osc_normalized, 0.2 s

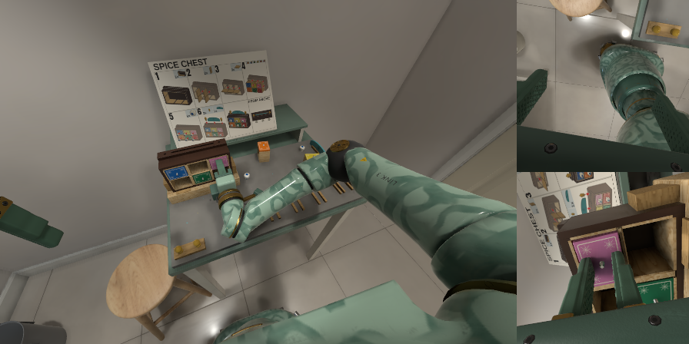R 555 -7 945, 100 8 0, 0 0 -100, 20. L 307 275 1125, 0 0 -100, 0 -100 0, 110. Base. Head -16 48. Camera 152 -21 1346, 64 -18 -74, -27 -96 0

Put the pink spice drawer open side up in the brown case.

[0.022, -0.001, -0.003, 0.000, 0.000, 0.000, 0.64, 0.000, 0.000, 0.000, 0.000, 0.000, 0.000, -1.00, 0.000, 0.000, 0.000, 0.000, 0.000]
